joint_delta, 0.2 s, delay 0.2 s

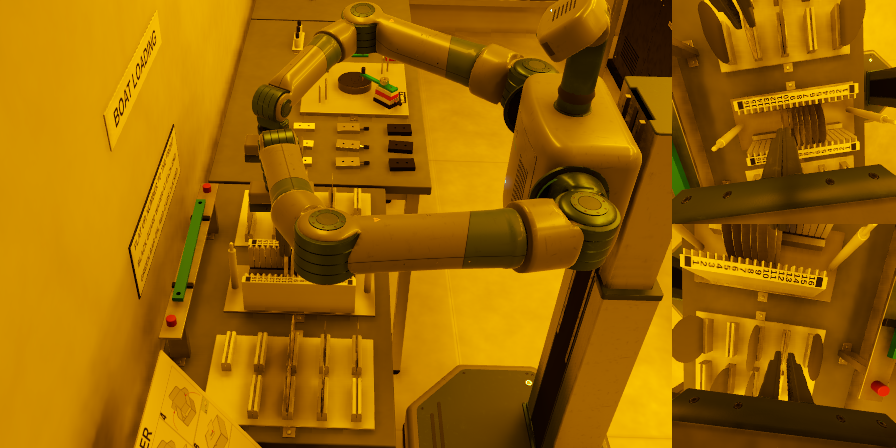R joints 95 37 -102 98 93 -81 -30, 630 -200 101, -1 0 -100, 100 0 -1, 11. L joints 93 15 -96 93 94 -85 -12, 594 -2 119, -2 1 -100, -100 0 2, 0. Torso joints 683. Base. Camera 476 1219 1191, 1 -77 -63, -100 -2 2

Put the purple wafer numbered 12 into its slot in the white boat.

R498500500499498502499500 L489506494517473518513500 B500500500
